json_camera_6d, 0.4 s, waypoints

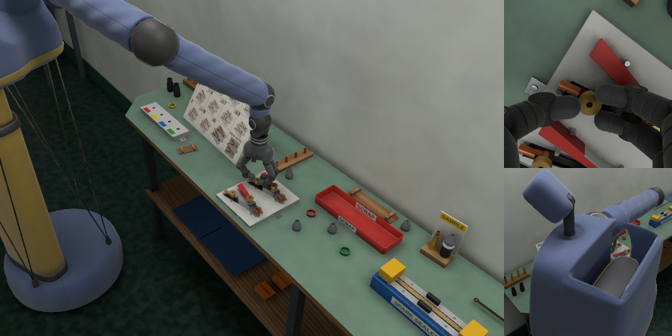R 18 45 1743, -4 77 63, 93 26 -26, 13, tips 0 -19 158, 15 17 160, -15 18 160. Base. Camera 1163, 2 -78 -63
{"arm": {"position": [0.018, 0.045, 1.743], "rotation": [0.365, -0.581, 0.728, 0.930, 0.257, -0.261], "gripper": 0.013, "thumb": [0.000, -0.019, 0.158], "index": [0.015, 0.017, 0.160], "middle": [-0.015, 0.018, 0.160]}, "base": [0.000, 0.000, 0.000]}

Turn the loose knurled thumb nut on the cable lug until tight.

{"arm": {"position": [0.017, 0.047, 1.745], "rotation": [0.499, -0.537, 0.680, 0.866, 0.341, -0.366], "gripper": 0.016, "thumb": [0.000, -0.021, 0.158], "index": [0.015, 0.019, 0.160], "middle": [-0.015, 0.020, 0.160]}, "base": [0.000, 0.000, 0.000]}
